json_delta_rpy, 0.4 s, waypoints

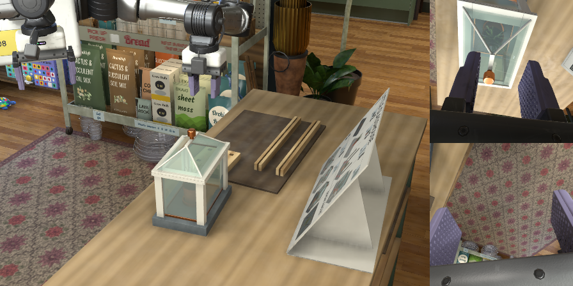R 516 50 390, 0 0 -100, 0 -100 0, 94. L 464 410 297, 1 0 -100, 58 81 1, 42. Base. Camera 1707 65 840, -85 25 -47, 29 96 -1

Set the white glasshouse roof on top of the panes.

{"right": {"position": {"x": -0.1, "y": 0.1, "z": 0.0}}, "left": {"position": {"x": -54.7, "y": 47.0, "z": 9.5}, "rotation": {"roll": -0.1, "pitch": 0.2, "yaw": 0.0}}}
